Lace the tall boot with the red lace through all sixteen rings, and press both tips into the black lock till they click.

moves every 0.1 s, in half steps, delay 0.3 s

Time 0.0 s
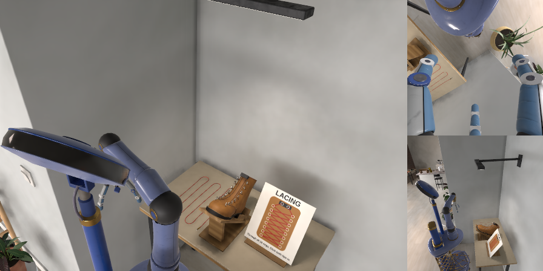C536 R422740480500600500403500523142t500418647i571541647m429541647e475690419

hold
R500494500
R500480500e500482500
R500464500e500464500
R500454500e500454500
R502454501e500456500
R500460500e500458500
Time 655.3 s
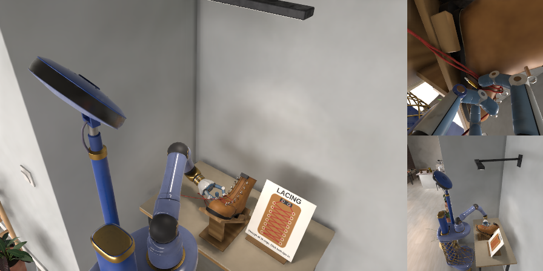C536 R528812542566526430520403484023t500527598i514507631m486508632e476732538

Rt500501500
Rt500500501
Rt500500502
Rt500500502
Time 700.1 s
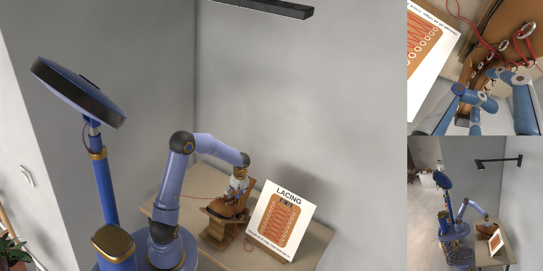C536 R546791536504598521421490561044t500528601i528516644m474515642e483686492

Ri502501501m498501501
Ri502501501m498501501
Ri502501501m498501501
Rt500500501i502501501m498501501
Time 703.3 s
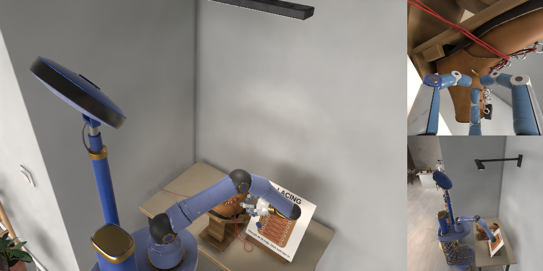C536 R555802531426539555470408524017t500484631i515509631m485508631e538727488

hold
hold
hold
hold
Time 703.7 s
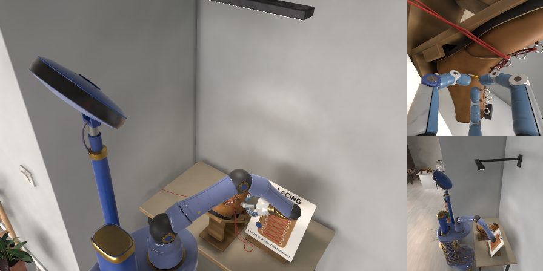C536 R555802531426539555470408525019t500482632i515509633m485508633e538727488

Rt500502502
Rt500504504
Rt500506501
Rt500510495
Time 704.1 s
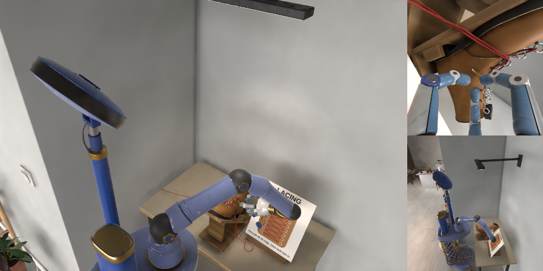C536 R555802531426539555470408525019t500482632i515509633m485508633e538727488

Rt500510495
Rt500510495
Rt500510494
Rt500509494
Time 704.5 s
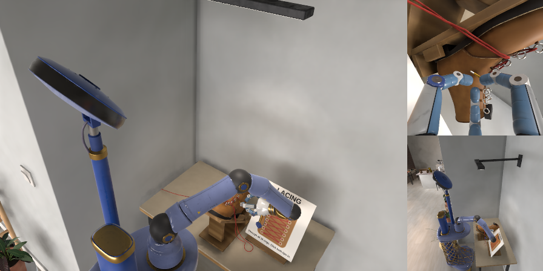C536 R555802531426539555470408525013t500490632i515509633m485508633e538727488

Rt500509494
Rt500509493
Rt500508493
Rt500508493
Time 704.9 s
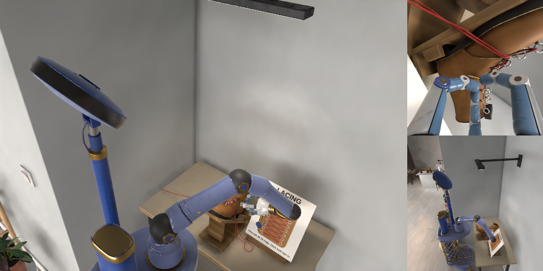C536 R555802531426539555470408525009t500504625i515509633m485508633e538727488

Rt500508492
Rt500507492
Rt500507492
R497500501t500507492
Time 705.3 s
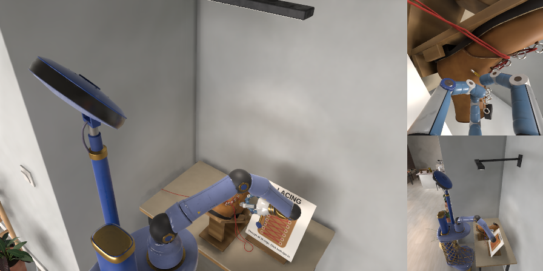C536 R555802531426539555470408525015t500512617i515509633m485508633e538727488

R485502504t500506492e499492493
R474504510t500506492e499486488
R475506511t500505493
R482506510
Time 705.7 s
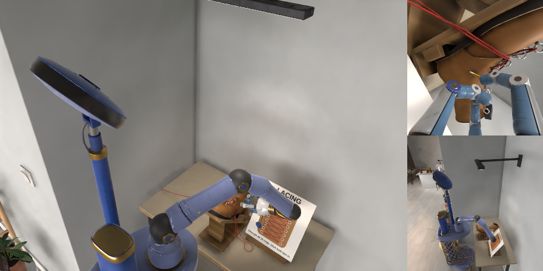C536 R554802531426539555470408525021t500521607i515509633m485508633e538726487

hold
hold
Rt500501501
hold
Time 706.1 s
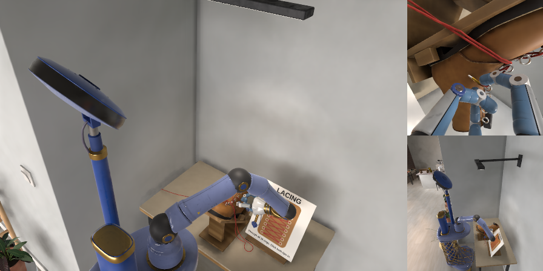C536 R550803533426539555470408525025t500527600i515509633m485508633e537724487

hold
R499500502t500499499
hold
R497502503
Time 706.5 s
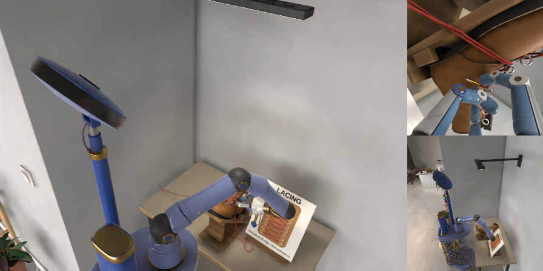C536 R550803533426539555470408525026t500528600i515509633m485508633e537724487

Rt500499498
R497500501t500500499
R497500501
R497500503
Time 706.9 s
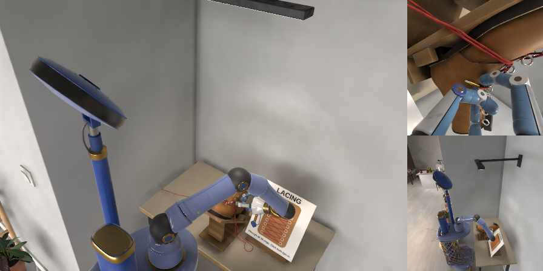C536 R549803534426539555470408525025t500527599i515509633m485508633e537724487

R497502503t500501501
Rt500501502
R497502503
Rt500499499
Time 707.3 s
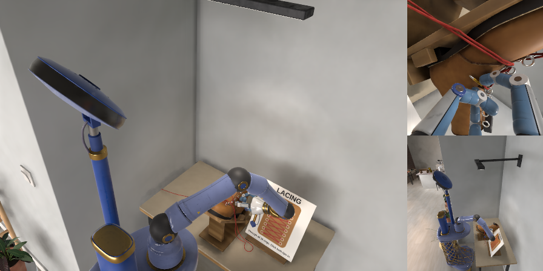C536 R549804534426539555470408525025t500527598i515508632m485508633e537724487

R500500500t500499500
Rt500499499
Rt500500499
hold
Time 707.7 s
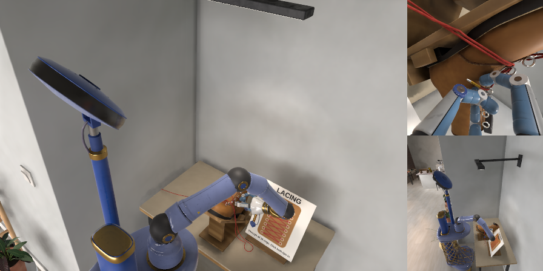C536 R549804534426539555470408525025t500527599i515508632m485508633e537724487

hold
Rt500500501
hold
Rt500500502
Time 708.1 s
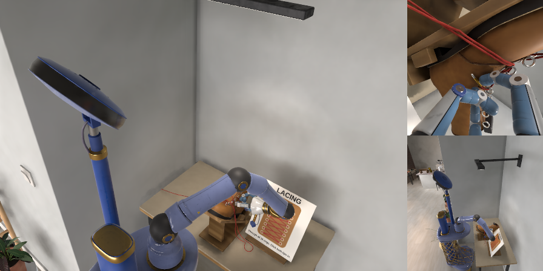C536 R549804534426539555470408525025t500527598i515509632m485508633e537724487

R497500503
Rt500500498
Rt500499499
Rt500499499
